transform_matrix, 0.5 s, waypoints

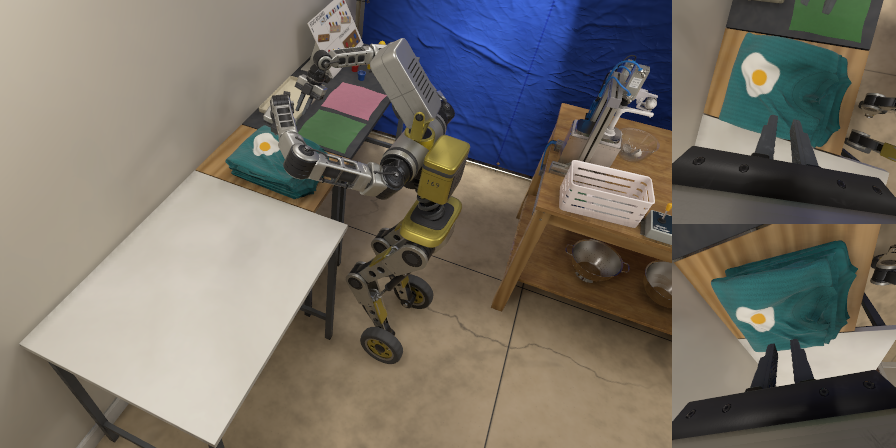R 544 -38 264, 21 40 -89, -97 -5 -25, 19. L 525 133 264, 29 -34 -90, -96 -15 -25, 19. Base. Camera -376 1350 1385, 32 -61 -73, -86 -51 4
right matrix: 0.146 -0.967 0.210 0.544 -0.917 -0.053 0.395 -0.038 -0.371 -0.250 -0.894 0.264; gripper: 0.019
left matrix: 0.052 -0.956 0.288 0.525 -0.928 -0.153 -0.340 0.133 0.369 -0.250 -0.895 0.264; gripper: 0.019
base: 0.000 0.000 0.000

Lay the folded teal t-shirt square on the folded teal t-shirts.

right matrix: 0.150 -0.919 0.363 0.511 -0.957 -0.044 0.286 -0.048 -0.247 -0.391 -0.887 0.244
left matrix: 0.044 -0.910 0.412 0.491 -0.966 -0.144 -0.216 0.136 0.256 -0.388 -0.885 0.244
